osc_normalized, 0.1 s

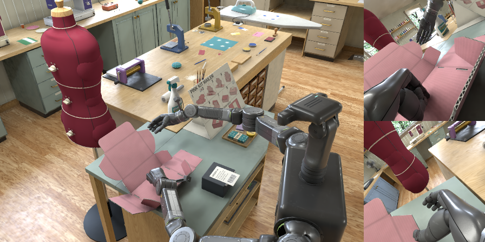R 708 -426 967, 51 75 -42, 74 -64 -23, 63, tips 15 10 125, 21 87 126, 4 88 125, -13 87 121, -27 86 110. L 589 -190 854, 24 -28 -93, -61 70 -37, 0, tips 21 -44 80, 17 -46 124, 6 -43 74, -10 -40 67, -22 -38 60. Base. Camera 135 729 1920, 28 -77 -58, -95 -33 -2

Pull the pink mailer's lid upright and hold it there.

[0.028, 0.098, 0.008, 0.001, -0.001, 0.022, 0.06, 0.000, -0.016, -0.003, 0.000, 0.000, 0.000, 0.000, 0.000, 0.000, 0.000, 0.000, 0.000, 0.000, -0.012, -0.001, 0.000, 0.000, 0.000, 0.000, 0.000, 0.000, 1.00, 0.000, 0.000, 0.000, 0.000, 0.000, 0.000, 0.000, 0.000, 0.000, 0.000, 0.000, 0.000, 0.000, 0.000, 0.000, 0.000, 0.000, 0.000]
